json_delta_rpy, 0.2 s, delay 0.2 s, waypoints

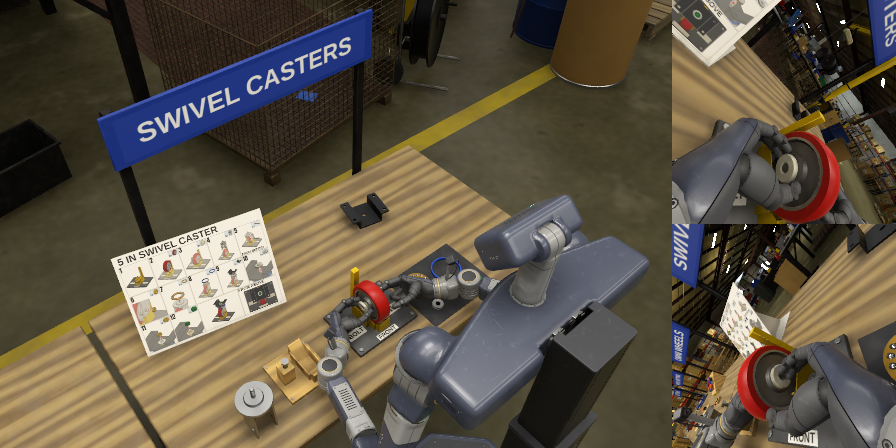R 424 -26 86, 0 100 -2, 98 0 -21, 48, tips 15 15 124, 23 78 126, 7 79 125, -10 40 66, -21 39 60. L 453 46 81, 0 -100 -2, -98 0 20, 39, tips 15 -19 124, 24 -73 125, 7 -73 125, -10 -43 56, -22 -42 51. Base. Camera -303 736 1472, 55 -43 -72, -63 -78 -1

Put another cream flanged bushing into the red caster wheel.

{"right": {"position": {"x": -0.1, "y": 1.4, "z": -0.3}, "rotation": {"roll": -0.3, "pitch": 0.1, "yaw": 0.2}, "thumb": {"thumb_x": 0.1, "thumb_y": 0.0, "thumb_z": 0.0}, "index": {"index_x": 0.9, "index_y": 0.7, "index_z": -0.8}, "middle": {"middle_x": 0.0, "middle_y": 0.1, "middle_z": 0.0}, "ring": {"ring_x": -0.1, "ring_y": 0.0, "ring_z": -0.6}, "little": {"little_x": 0.2, "little_y": 0.0, "little_z": 0.1}}, "left": {"position": {"x": 0.0, "y": 0.6, "z": -0.7}, "rotation": {"roll": 0.0, "pitch": 0.5, "yaw": -0.5}, "grip": 0.50, "thumb": {"thumb_x": 0.0, "thumb_y": 3.0, "thumb_z": 0.0}, "index": {"index_x": 0.1, "index_y": -5.7, "index_z": 0.1}, "middle": {"middle_x": -0.9, "middle_y": -7.7, "middle_z": 0.0}, "ring": {"ring_x": 0.1, "ring_y": 2.6, "ring_z": 4.7}, "little": {"little_x": 1.0, "little_y": 3.1, "little_z": 7.4}}, "base": {"forward": -0.1, "left": 0.0, "turn_left": 0.0}}
